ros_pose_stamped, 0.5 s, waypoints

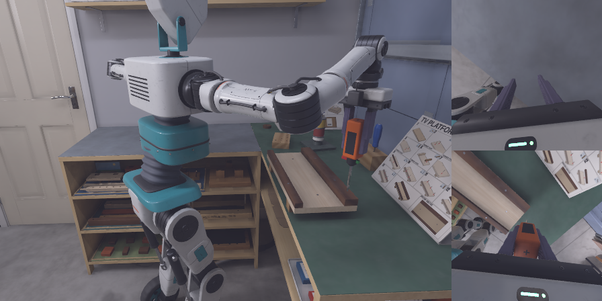R 332 -534 260, -1 0 -100, -2 -100 0, 42. L 294 418 104, 0 0 -100, 96 29 0, 60. Base. Camera -393 -911 542, 55 75 -36, 80 -60 -2
right_pose: {position: {x: 0.3316, y: -0.5336, z: 0.2602}, orientation: {x: -1.000, y: 0.008, z: 0.005, w: 0.000}}
right_gripper: {position: 0.0418}
left_pose: {position: {x: 0.2939, y: 0.4184, z: 0.1040}, orientation: {x: 0.595, y: 0.804, z: 0.002, w: 0.000}}
left_gripper: {position: 0.0600}
base: {forward: 0.0000, left: 0.0000, turn_left: 0.000}

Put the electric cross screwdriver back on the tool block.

right_pose: {position: {x: 0.3337, y: -0.5332, z: 0.2602}, orientation: {x: -1.000, y: 0.008, z: 0.009, w: -0.001}}
right_gripper: {position: 0.0317}
left_pose: {position: {x: 0.2961, y: 0.4183, z: 0.1026}, orientation: {x: 0.595, y: 0.804, z: 0.001, w: -0.001}}
base: {forward: 0.1126, left: -0.0001, turn_left: -0.002}
